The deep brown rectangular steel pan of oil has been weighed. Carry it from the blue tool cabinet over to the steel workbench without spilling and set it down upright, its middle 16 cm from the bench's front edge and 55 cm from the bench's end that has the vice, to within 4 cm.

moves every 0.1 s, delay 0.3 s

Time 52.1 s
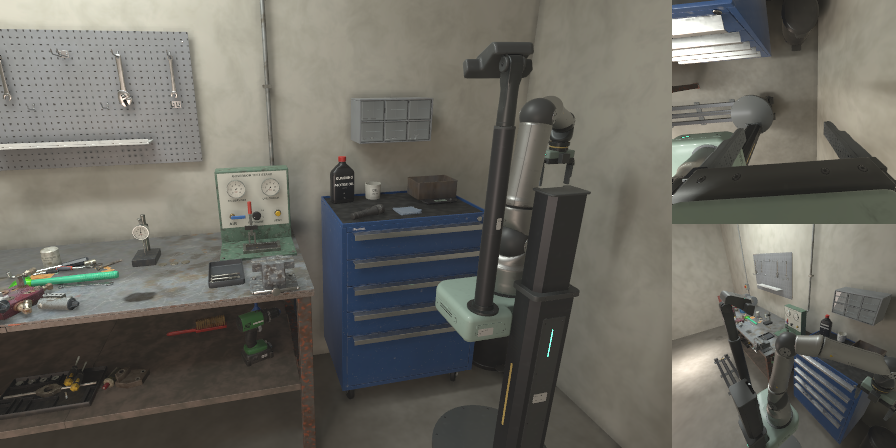C519 R705594626500600500597500523110e648524557

hold
R500498500
R500492500e500492500
R500484500e500483500
R500478500e500479500
R500475500e500479500
R500476500e500479500
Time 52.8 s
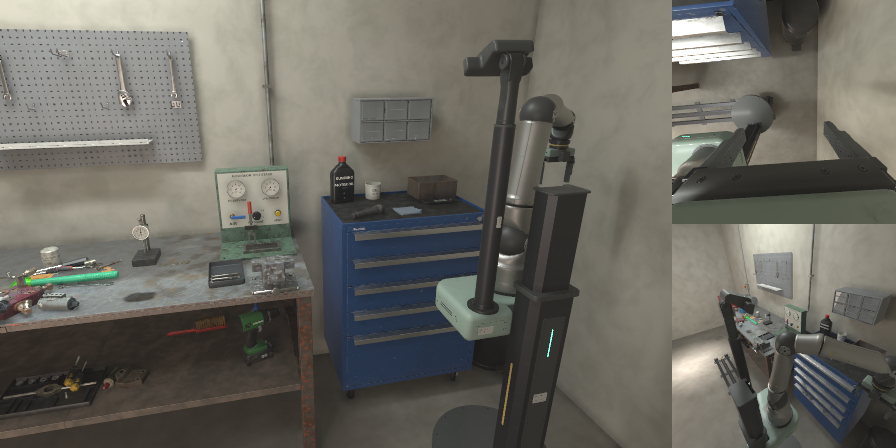C519 R705591626500600500597500523110e648523557

R500479500e500479500
R500480500e500480500
R500481500e500480500
R500480500e500480500
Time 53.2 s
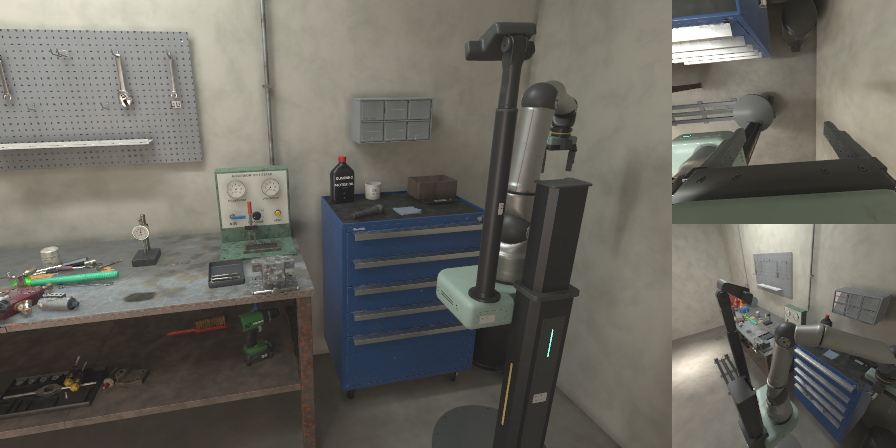C519 R705580626500600500597500523110e648514556

R500483500e500480500
R500489500e501482501
hold
hold
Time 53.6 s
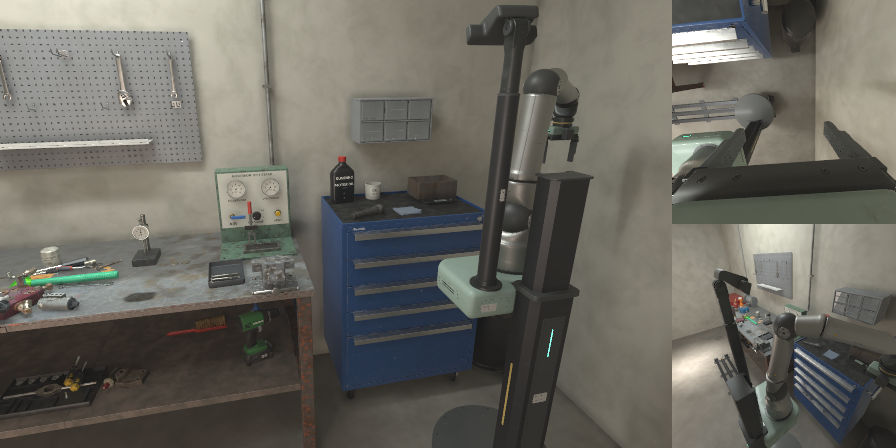C519 R705571626500600500597500523110e648504556

hold
hold
hold
R497501503500502500500
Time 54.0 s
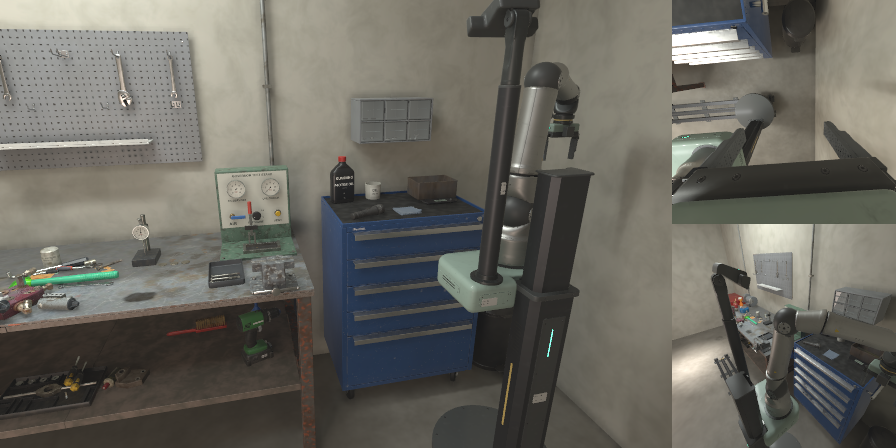C519 R705569626500600500597500523110e649500557

R492503508501504499500
R484505516501507499500
R478507523502510499500
R472510530503514498500
R467511535503516498500
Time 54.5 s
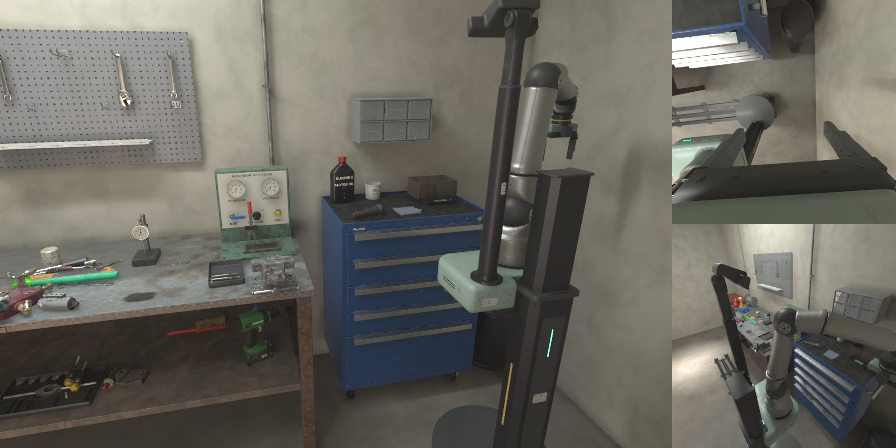C519 R704570628501600501598499520110e648500557

R465511537503517498500
R465511537503517498500
R465511535503517498500
R466511536504517498500
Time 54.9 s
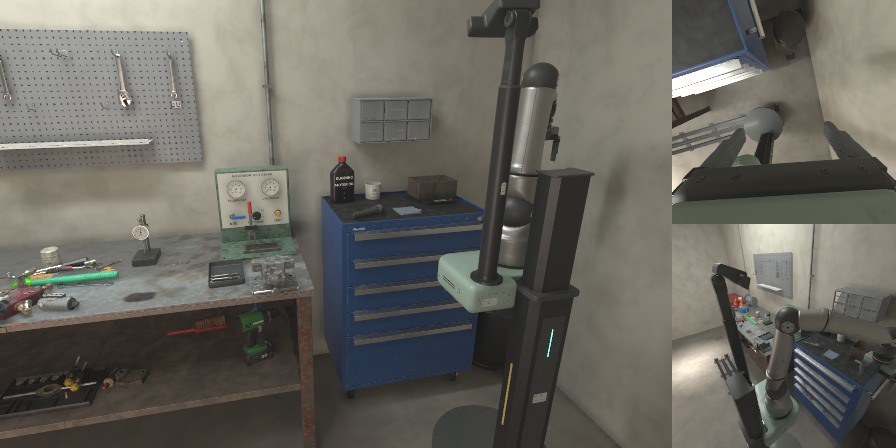C519 R691574640504600504600496500110e647500559

R466511536504517498500
R465511536503516498500
R465511536503516498500
R466511536504517498500
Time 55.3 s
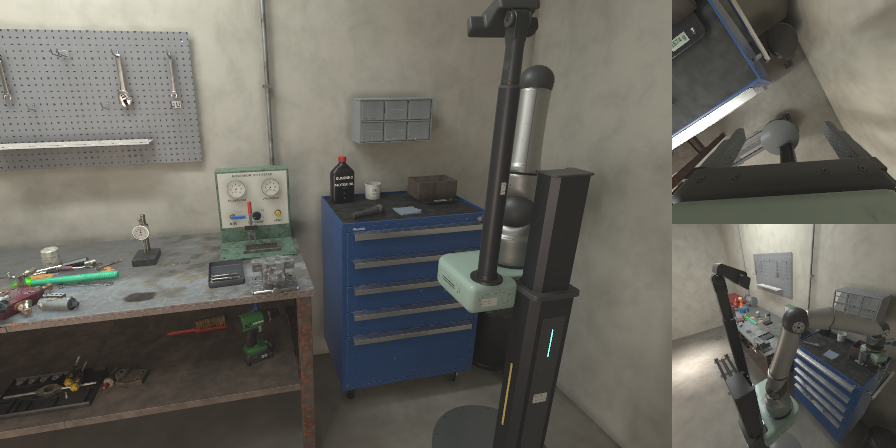C519 R675579656508599507596494473110e648502567

R466511536504517498500
R466511536504517499500
R466512535504517499500e494516534
R466512535503517498500e491519535
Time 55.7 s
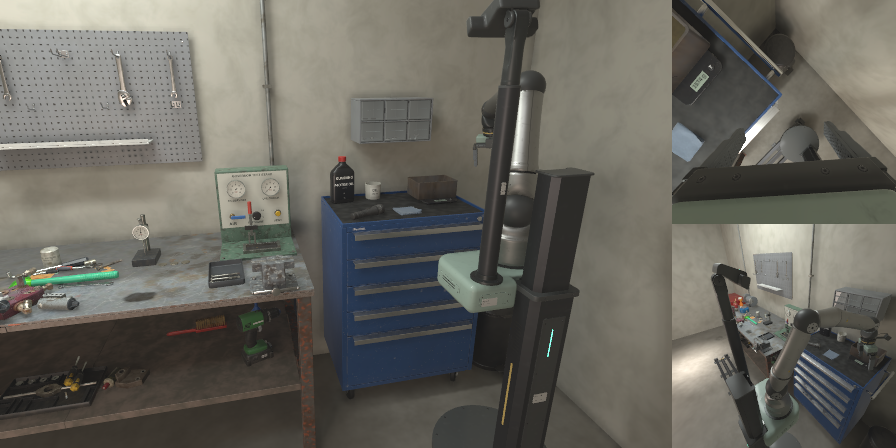C519 R659584672514599509586493449110e647505579

R466511536503517498500e486521537
R465511536503517498500e482524536
R466511535504517498500e479527536
R466512535504516498500e476531536
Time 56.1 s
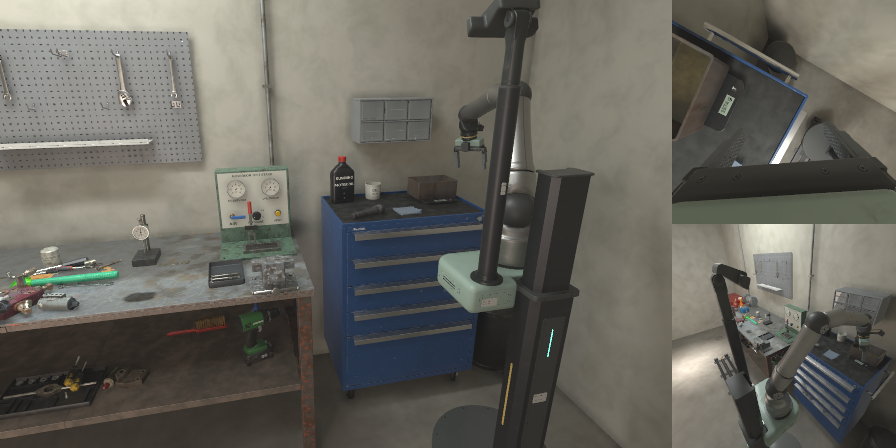C519 R643589688518598510569494428110e643513594

R466512535504516498500e474536536
R466511535503516498500e472543537
R470510531503515498500e473545533
R476508525503512498500
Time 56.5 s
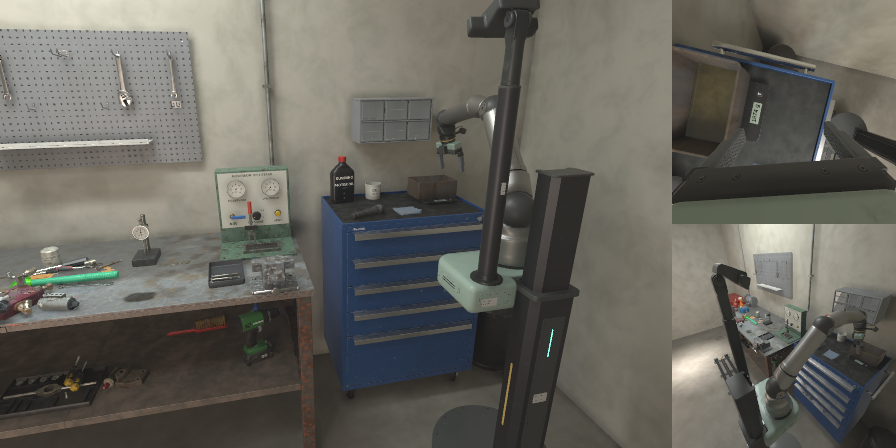C519 R627594703524597509548496412110e634525611

R483505517502508499500
R490503511501505499500
R496501505
R499500501501500500500
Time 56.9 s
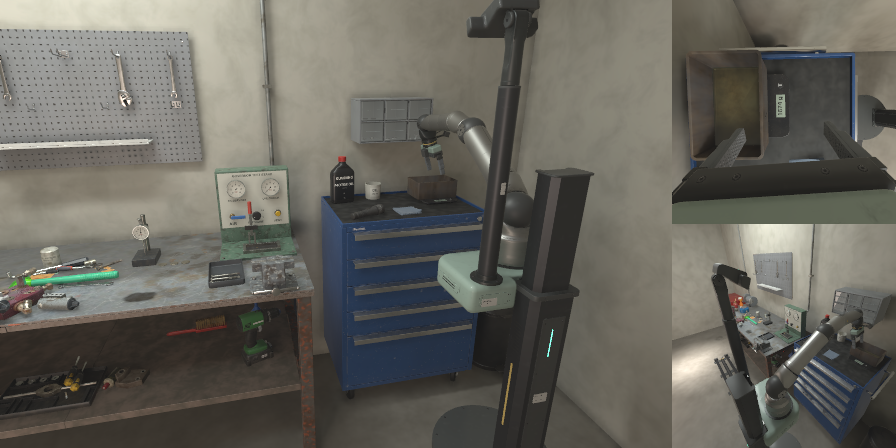C519 R614599716528596507527499404110e621545625

hold
hold
R502504502500500500481
R505507504500500500463
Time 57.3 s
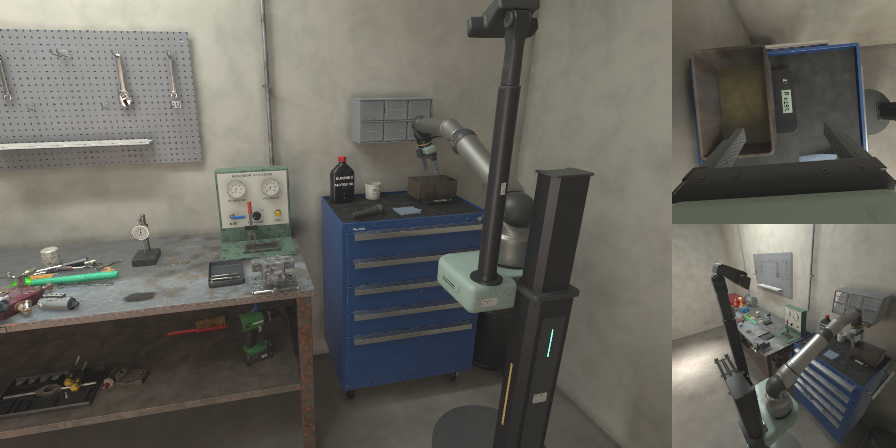C519 R611600719530595507523500403110e618552628

R510514507
R515521509500500500482
R519527511
R520532513
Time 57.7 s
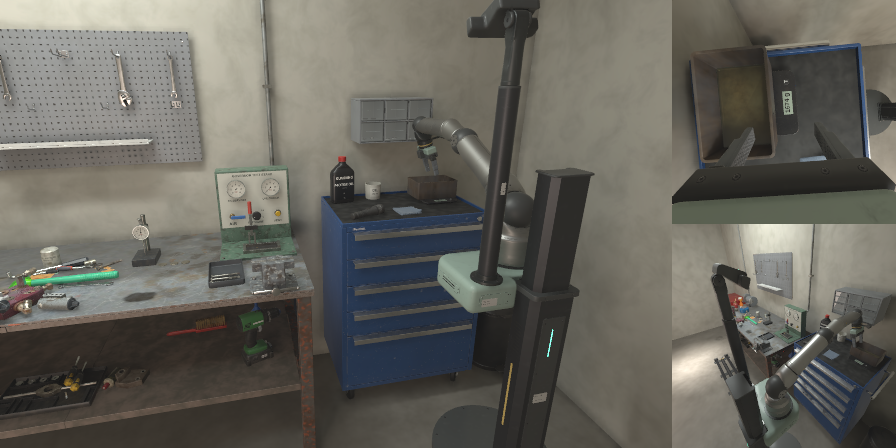C519 R612601720529595507523500403073e619553629

R516534512
R511533509
R508526507
R506520505
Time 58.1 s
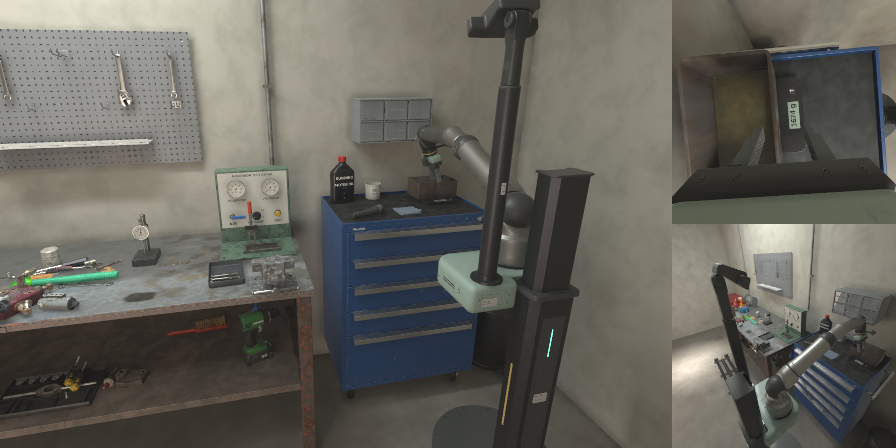C519 R619613725529595507522500403055e622560633

R503514503
R502509502
R501504501
hold
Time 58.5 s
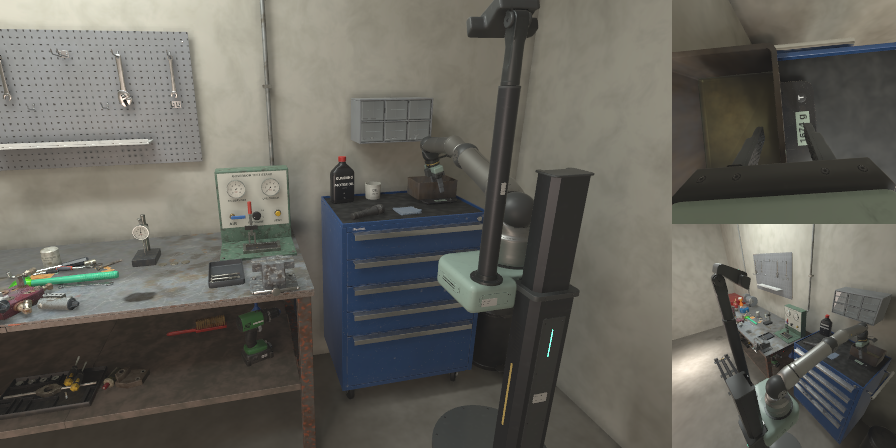C519 R623625728530595507522500403055e623568635

hold
R500500500500500500460
R500500500500500500460
R500500500500500500462
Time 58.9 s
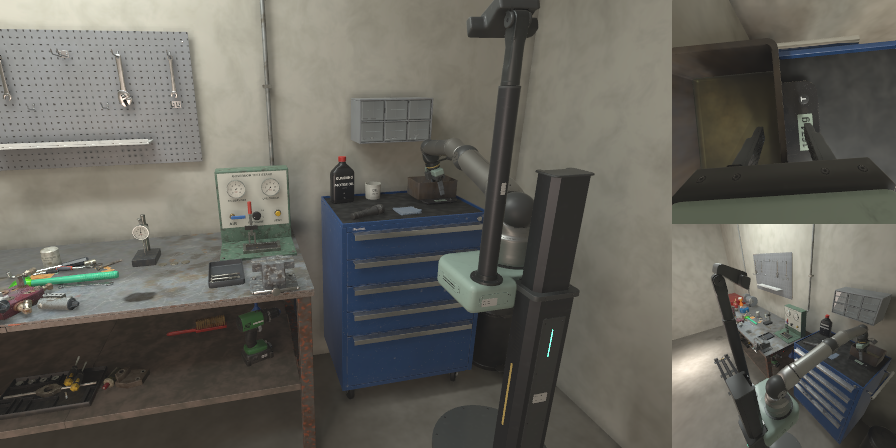C519 R624628729530595507523500403055e623569636

hold
hold
R500499500
R500497499
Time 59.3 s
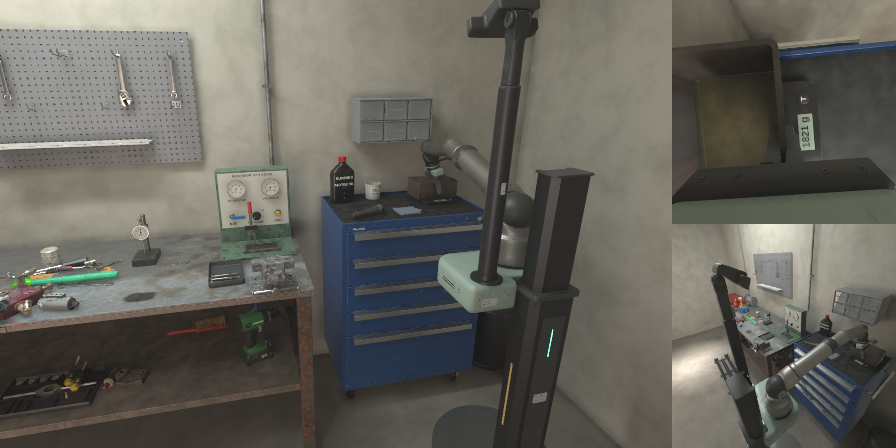C519 R624627729530595507523500403003e623569636

R500492499
R500487497
R500482496
R501477496
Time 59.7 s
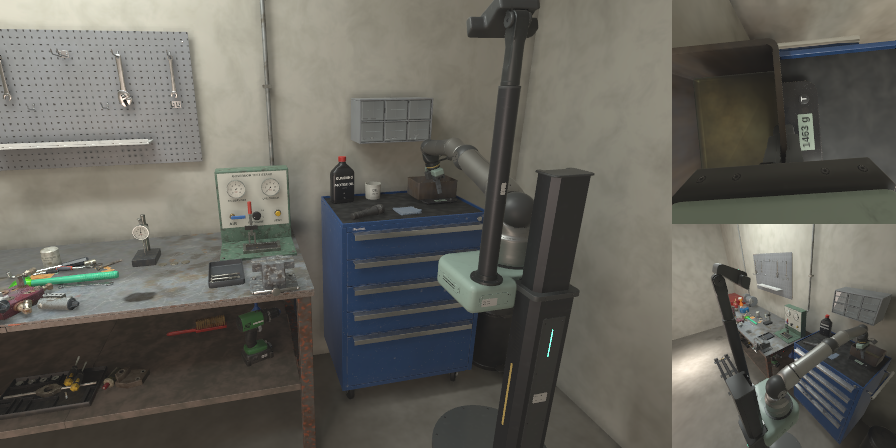C519 R624627729529595507523500403004e623568636

R501475496
R501472493
R500477493505500501500
R500483494
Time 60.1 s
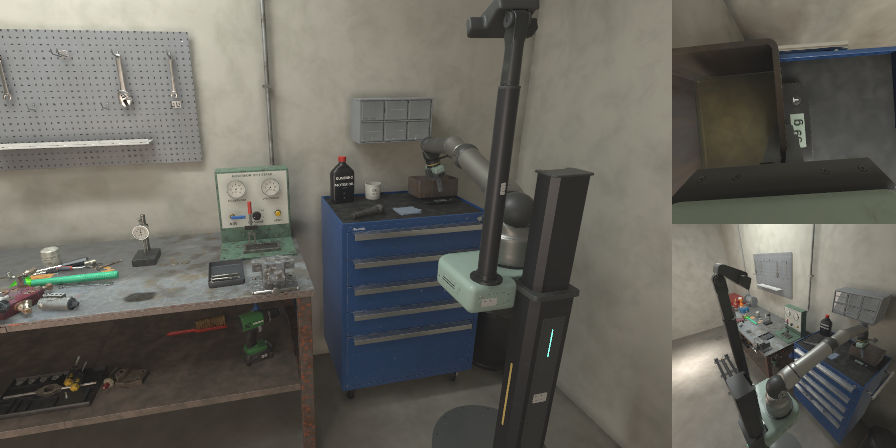C519 R625623726530595503523496403004e624566635

R500488496505500501500
R500490499
hold
R500494501504500501500
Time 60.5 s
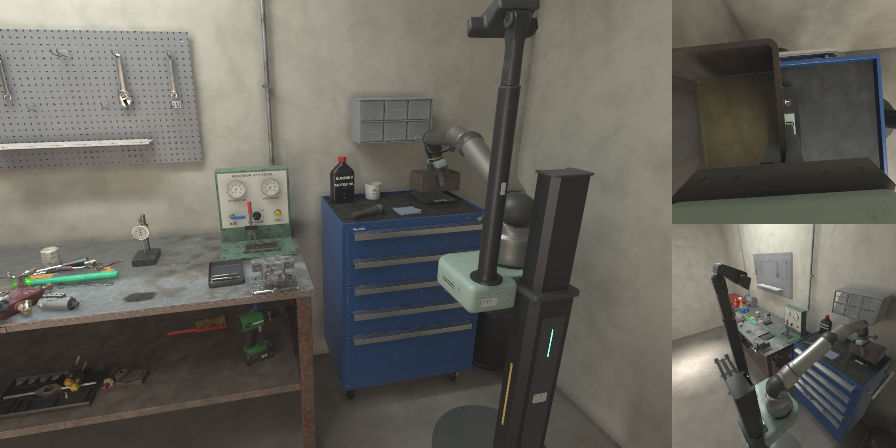C519 R625616722530595504523497403004e625555631

R499495502505500501500
hold
hold
hold
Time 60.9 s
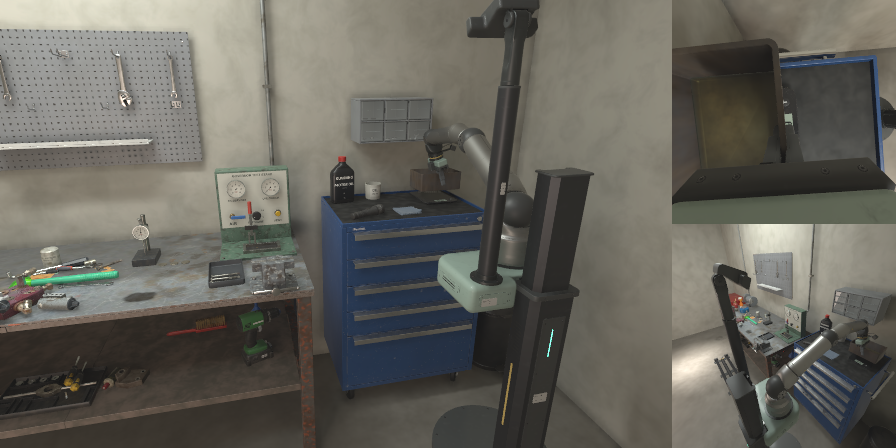C519 R626615722530595505523498403004e626552630

hold
R499493502
R499492502
hold
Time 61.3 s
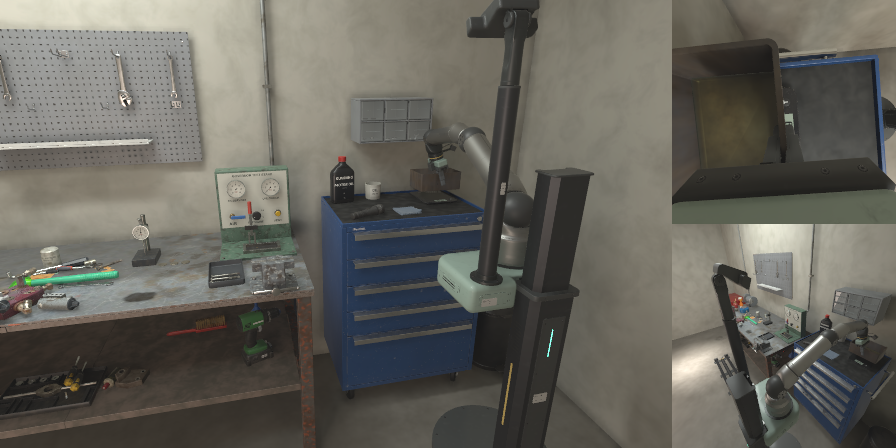C519 R625615722530595506523499403004e626552629

hold
hold
R499494498
R498493493
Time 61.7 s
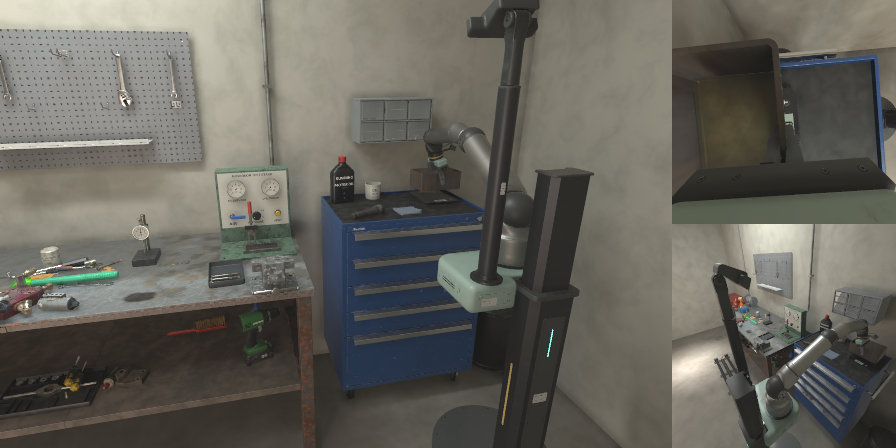C519 R625615722530595506523499403004e626552630

R497492486e506479491
R496491479e507471485
R495490470505500502500e504459478
R493488462505500502500e502453472
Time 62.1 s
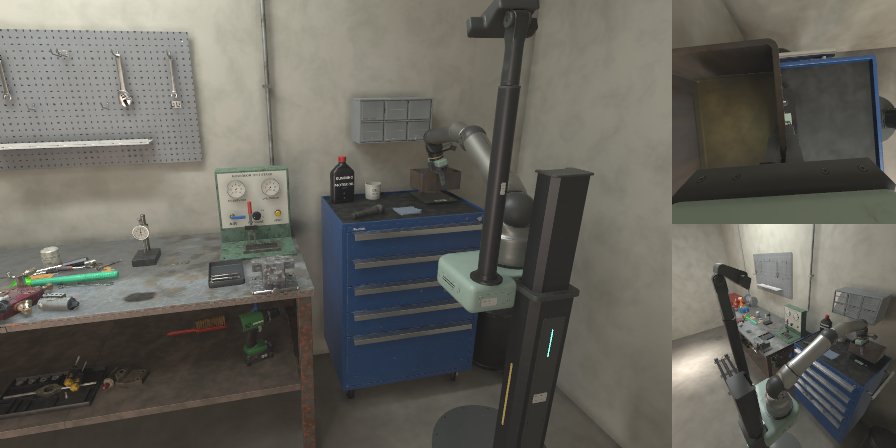C519 R625615720530595506523499403004e626549628

R493488454e501453468
R493488450e501455464
R492487447e500460462
R492487447e499465461
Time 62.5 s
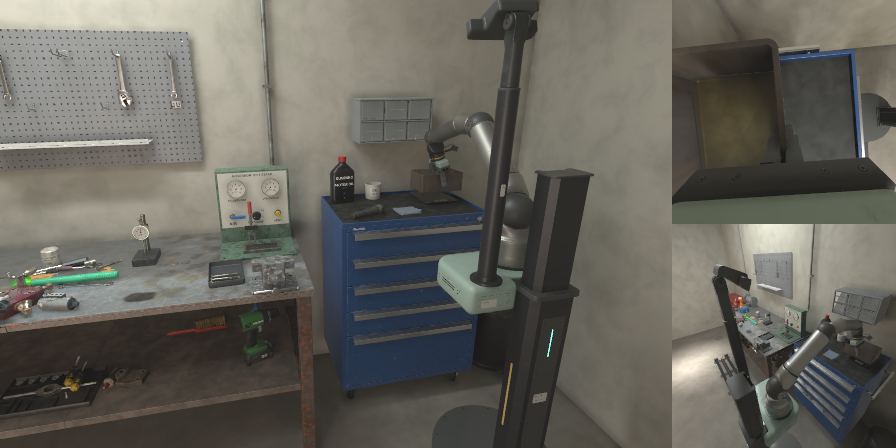C519 R624614707529595506522499403004e628535619

R491488448
R489488448
R485488449
R480489451
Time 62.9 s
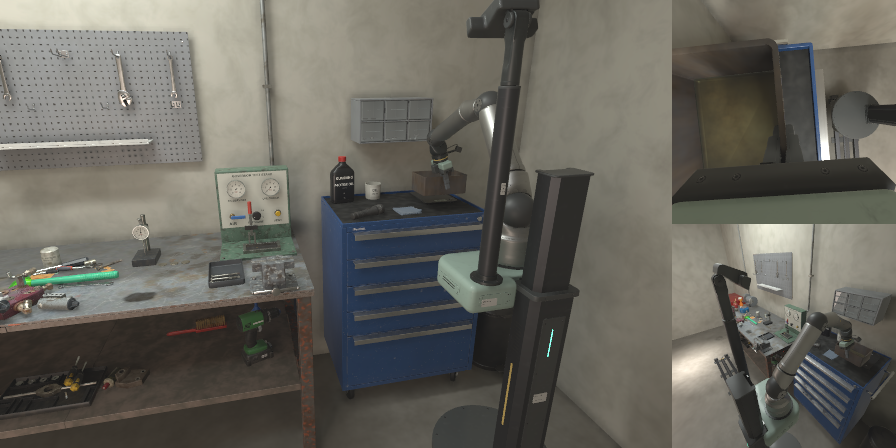C519 R621611684529595506522500403004e629518602

R473490454
R468491457
R463492462
R459493466
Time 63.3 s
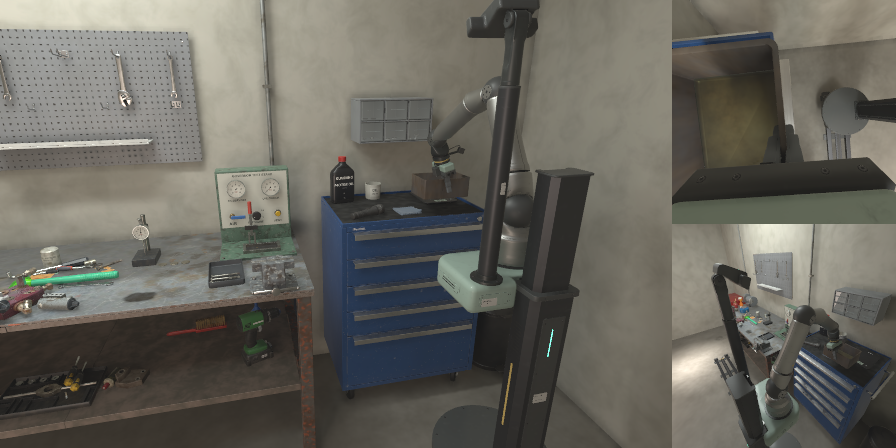C519 R616609661529595507522500403004e629508584

R455494470
R453495472
R452495472
R453495473
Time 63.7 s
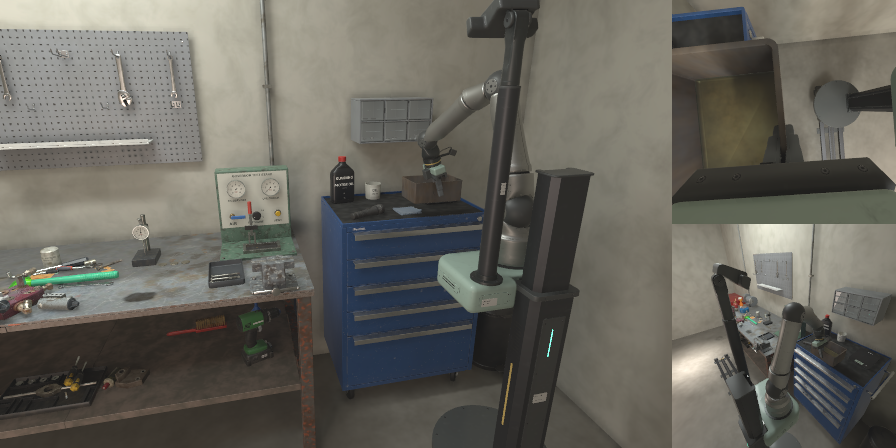C519 R601608642530595507522500402004e626504574

R453495473
R454495474
R459496476
R464496479
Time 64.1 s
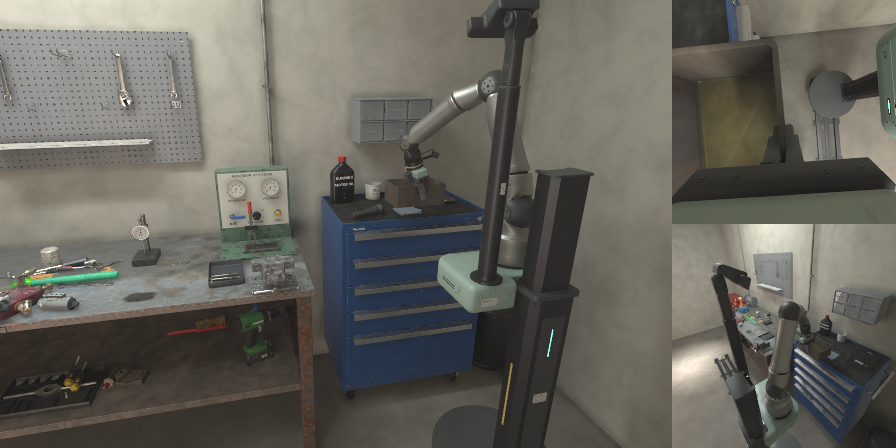C519 R581608629530595506522500403004e620504572

R471495483
R477495487
R485495492
R491495496
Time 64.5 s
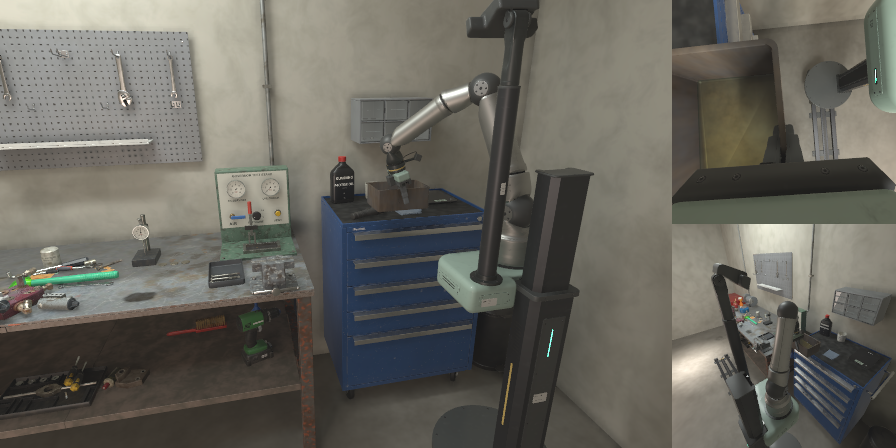C519 R563608617530595506522500403004e613506573

R496495498
hold
hold
hold
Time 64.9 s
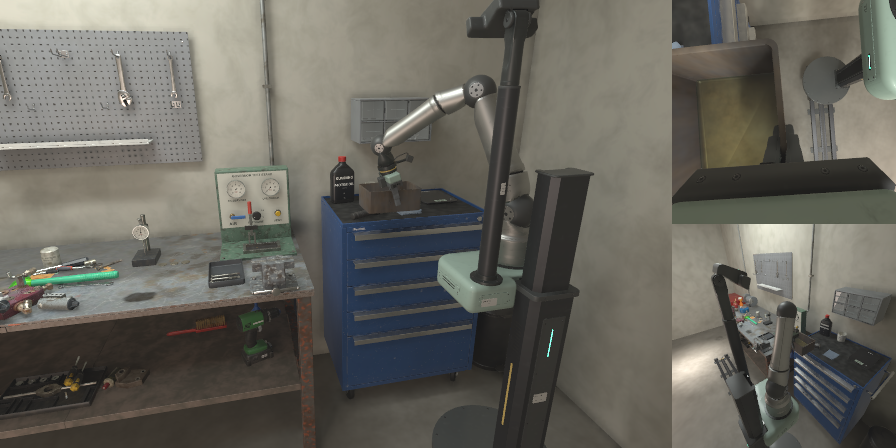C519 R556608612529595506522500403004e609508574

R500495501
hold
R500496501
hold
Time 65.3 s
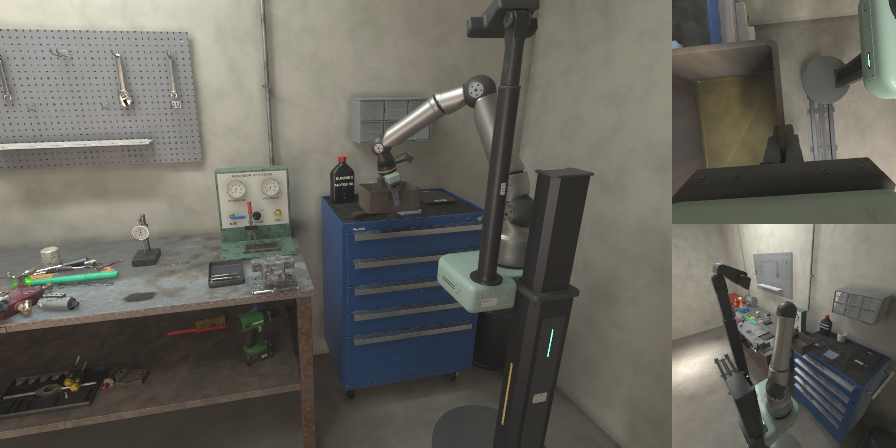C519 R556608612529595506522500403004e610508574

hold
hold
B500501500
B500505500
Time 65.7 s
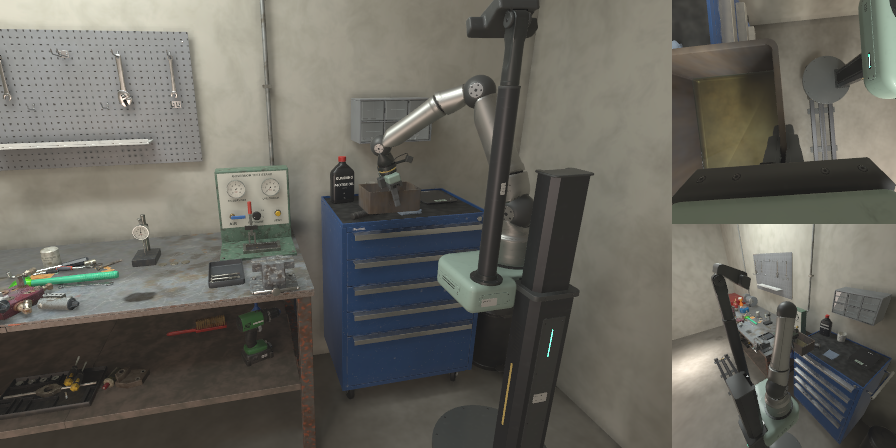C519 R556609612529595506523500403004e609508574

R499495500 B500512500
B500518500
B500524500
B500529500
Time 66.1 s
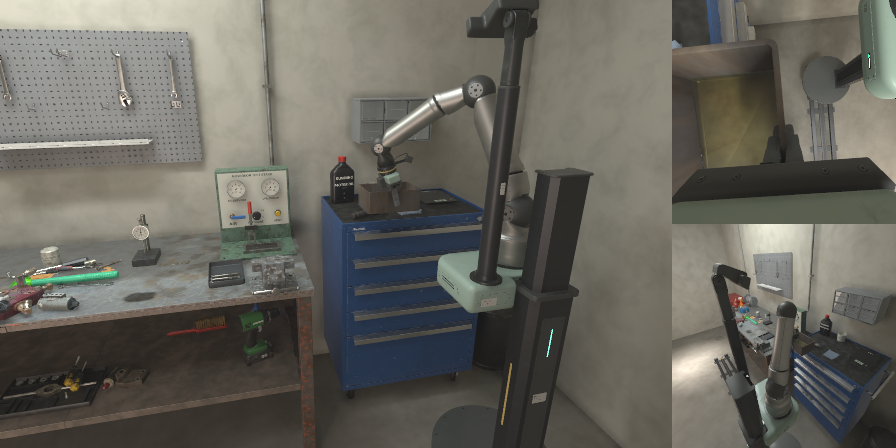C519 R555609612529596506522500403004e609508574

B500534500
B500540500
B501545500
R499495500504500500500 B501549499
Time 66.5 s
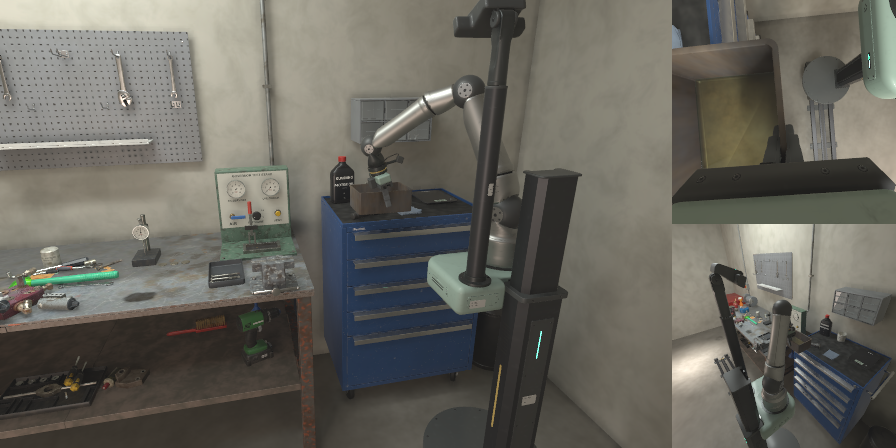C519 R545609610529595506522500403004e599508572

B500553499
B500557500
B500560500
B500563500
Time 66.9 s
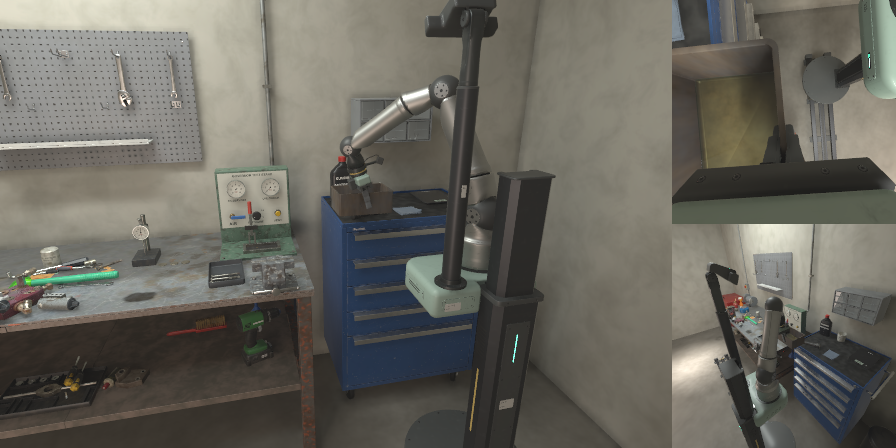C519 R526609606529595506522500403004e579508567

B500566500
B500568500
B500569499
B500571499
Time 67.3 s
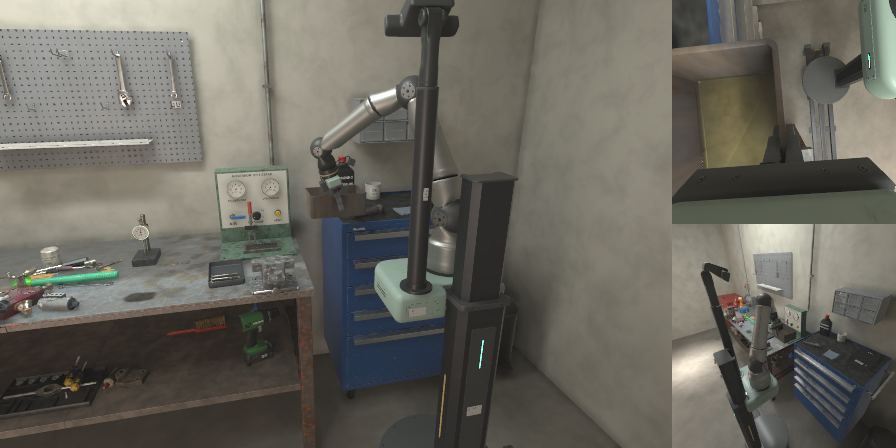C519 R500609599529595506522500403004e553508561

B500571500
B500571500
B500571500
B500570499
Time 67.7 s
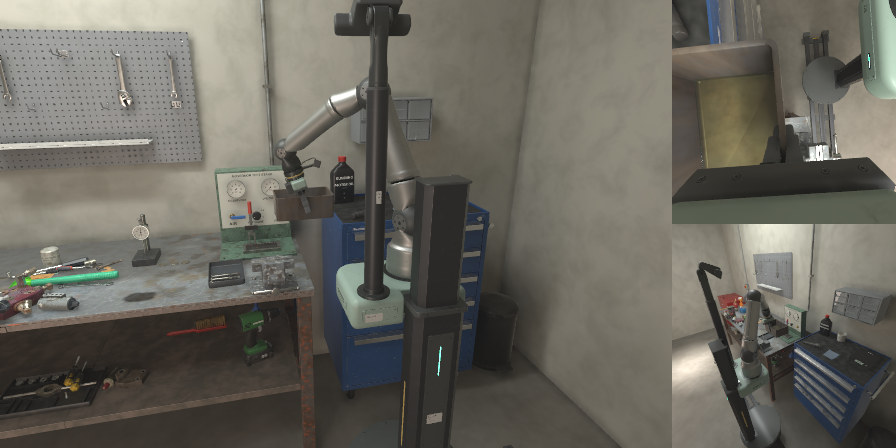C519 R470609592529595506522500402004e523508554

B501568499
B500566500
B499564500
B500561500
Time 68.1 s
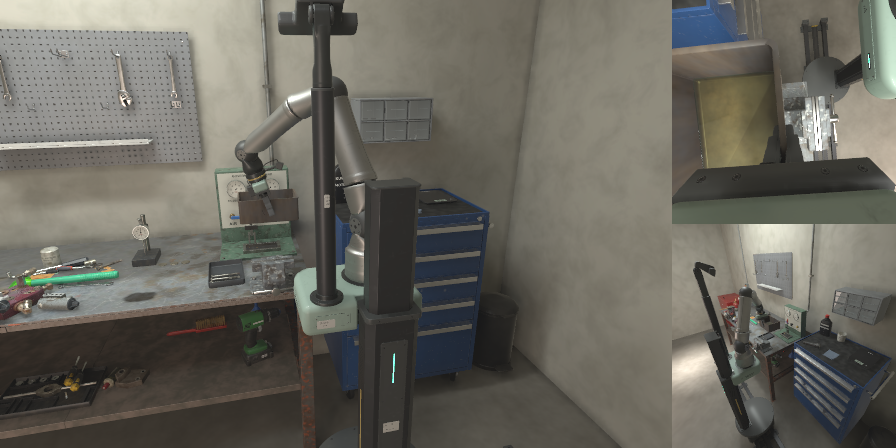C519 R438609585530595506522500402004e492508547

B500558500
B500554500
B500550499
B500545499
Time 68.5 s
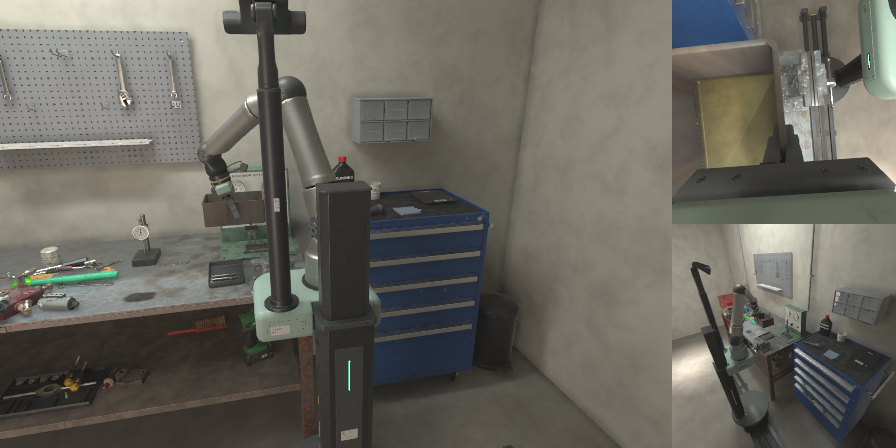C519 R410609579529595506522500402004e464508540

B500540500
B500535500
B500530500
B500525500
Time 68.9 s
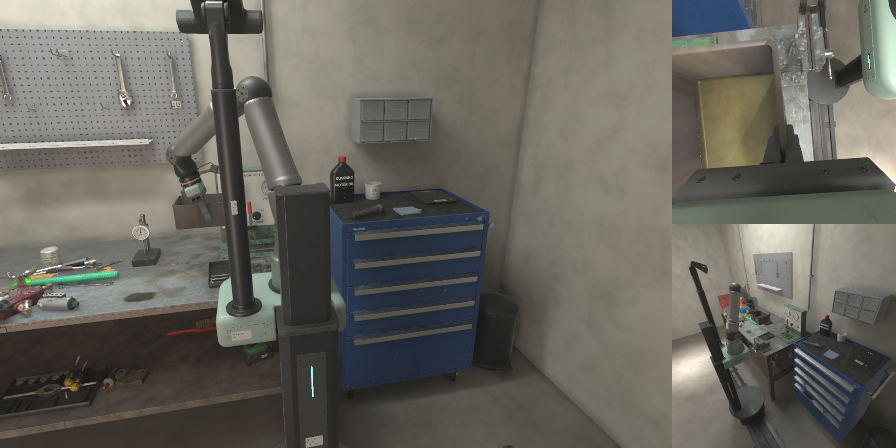C519 R388609574530595506522500402004e442508535

B500519500
B500513500
B500507500
hold
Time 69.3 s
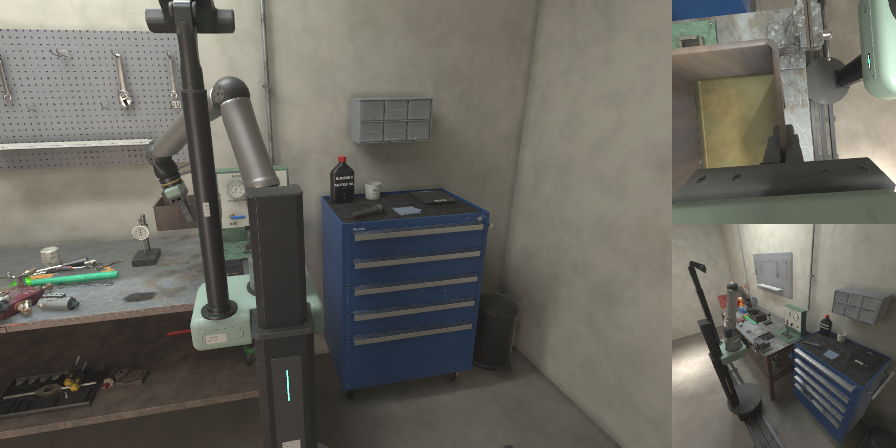C519 R375609571530595506522500402004e428508532

hold
R498497499
R494501498
R489507497
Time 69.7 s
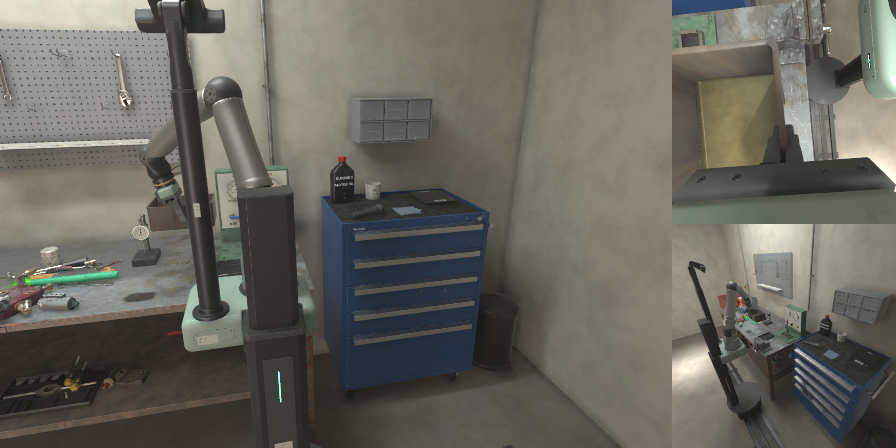C519 R371609570530595506522500402004e424508532

R484512497
R479517496
R474523495
R470529494
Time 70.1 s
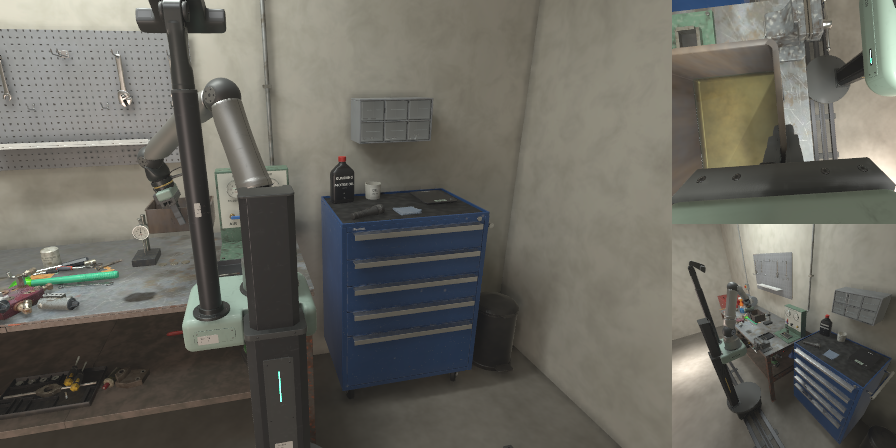C519 R369612569529595506522500402004e422509533

R467532494
R466534493504499501500
R468534493
R475533494
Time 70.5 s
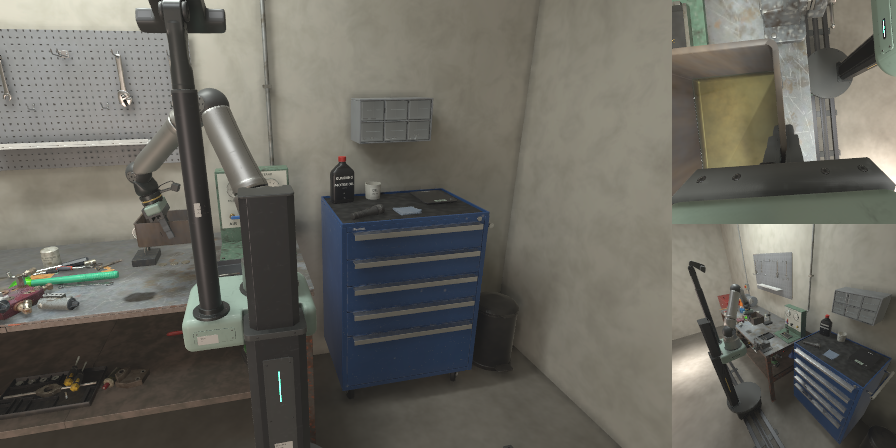C519 R358624566530595506522500402004e411516539

R484533497
R492533499
R496533500e480520501
R499528501e481516495
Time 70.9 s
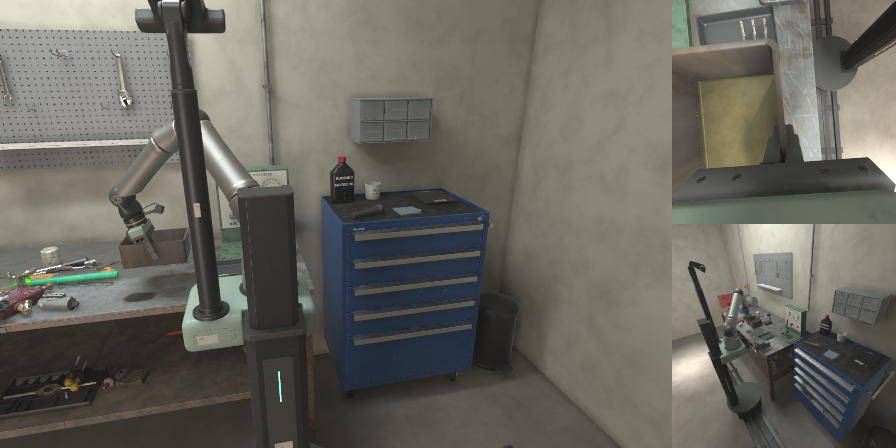C519 R345642563530595507523500403004e396529544

R500522501e483510489
R500513501e486506488
R500508500e488505489
R500504501e490503489
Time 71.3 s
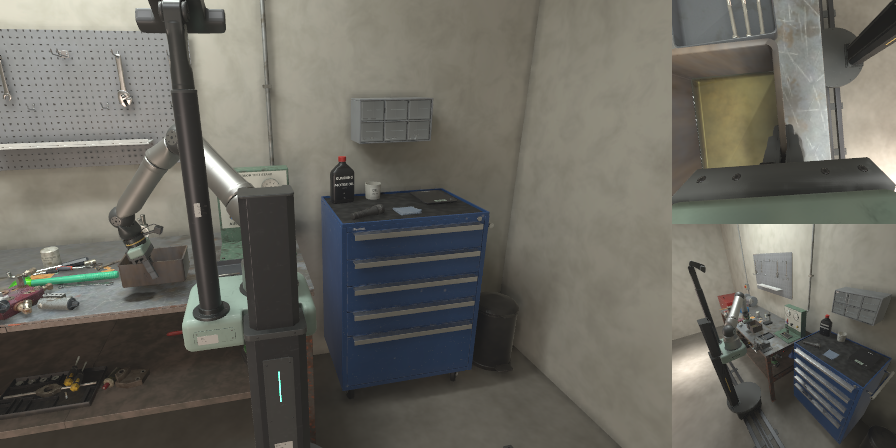C519 R342659562530595506522499403004e388539545

R500504500e491503490
R500503501e492503492
R500501501e494501493
Re495503495
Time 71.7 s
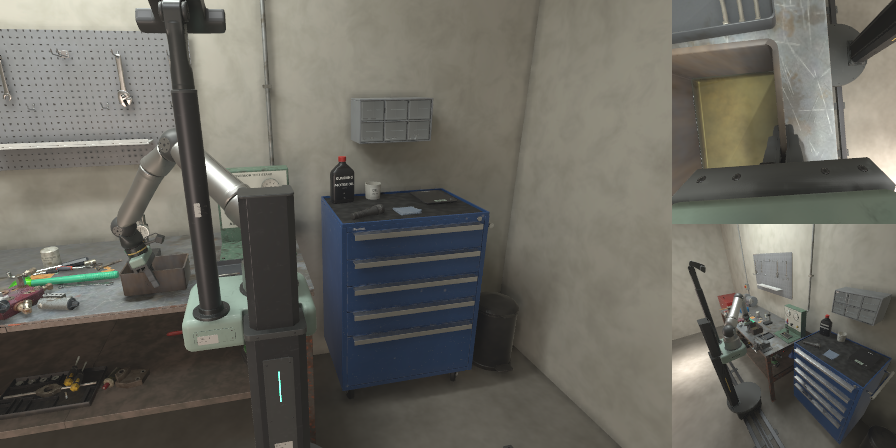C519 R342666562530595506523499403004e383542543

Re496503495
Re496503496
Re496503496
Re496503496
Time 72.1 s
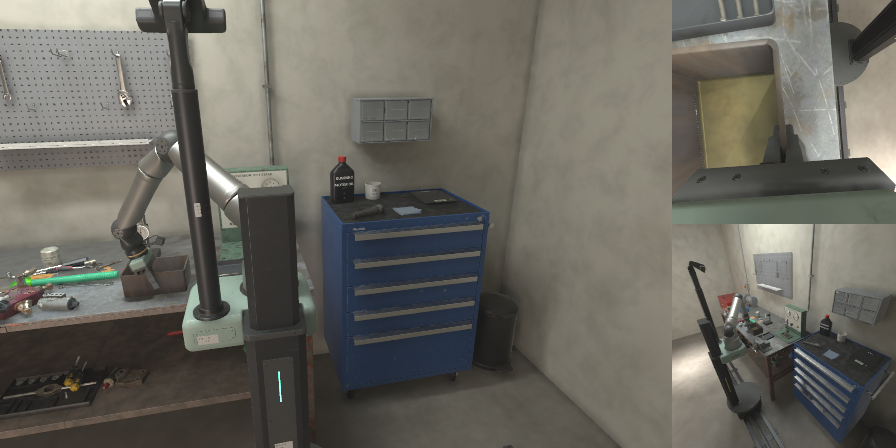C519 R342667562529595507522500403004e382543542

Re496503496
R500500500500500500540
hold
hold
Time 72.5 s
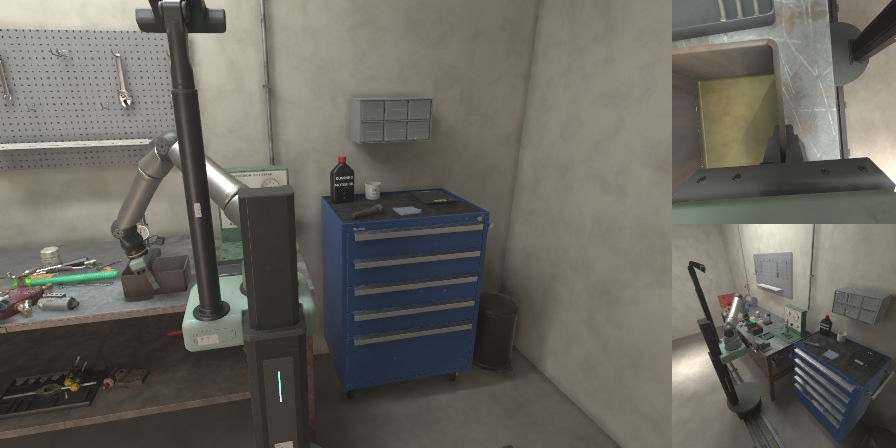C519 R342667562529595507522500403004e382543542

hold
R500499500
R499496500
R498492499e499495493
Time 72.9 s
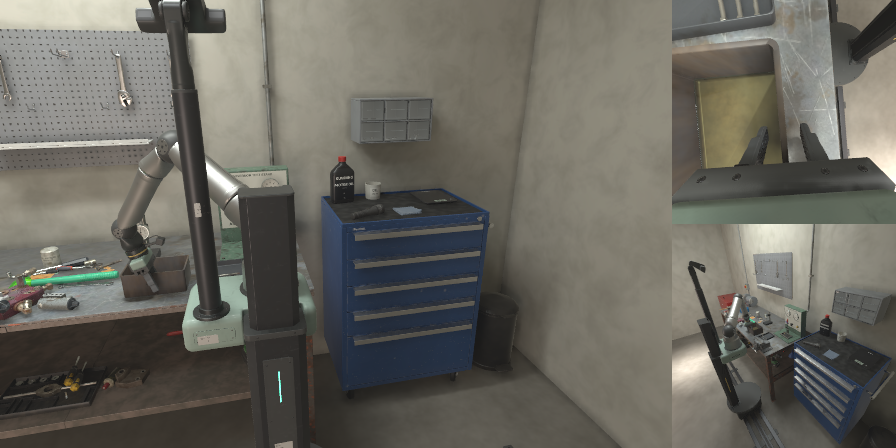C519 R342667562530595507522500403044e382543542

R495486499e499492488
R493479498
R491470498
R489463497500500500540
